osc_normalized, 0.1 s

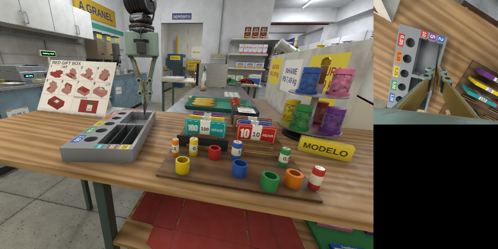R 829 -183 132, 0 -1 -100, 34 -94 1, 3. Camera 189 -479 275, 92 17 -34, 20 -98 4

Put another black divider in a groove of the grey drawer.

[0.016, 0.045, -0.059, 0.001, 0.005, -0.054, 1.00]
